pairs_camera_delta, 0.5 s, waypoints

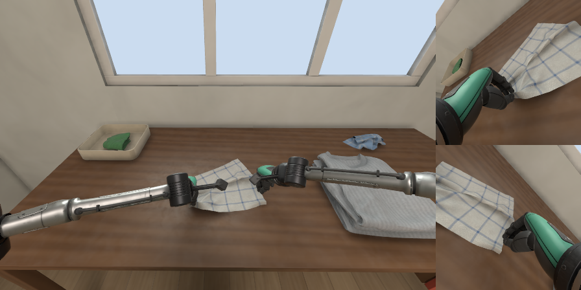R 158 163 648, -2 80 61, -21 -60 78, 0, tips 14 43 124, 21 53 126, 4 52 125, -12 50 122, -28 53 109. L -84 191 610, 2 79 61, 15 60 -79, 0, tips 16 -40 123, 21 -54 125, 4 -54 125, -13 -49 122, -28 -52 109. Base. Head 0 32. Camera 1368, 0 -81 -59

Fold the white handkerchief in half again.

R: position x=-2 y=+4 z=+5 rotation rx=-0.9 ry=+1.5 rz=+0.1 grip=+44 thumb thumb_x=+0 thumb_y=-27 thumb_z=+0 index index_x=+0 index_y=+24 index_z=+0 middle middle_x=+0 middle_y=+25 middle_z=+1 ring ring_x=-1 ring_y=+27 ring_z=+0 little little_x=+0 little_y=+23 little_z=+0 | L: grip=+1 thumb thumb_x=+1 thumb_y=-11 thumb_z=-4 index index_x=-1 index_y=+7 index_z=-2 middle middle_x=+0 middle_y=+2 middle_z=-1 ring ring_x=+0 ring_y=-1 ring_z=+0 little little_x=+0 little_y=+0 little_z=+0 | base forward=+0 left=+0 turn_left=+0.0 | head pan=+0.2 tilt=+0.3
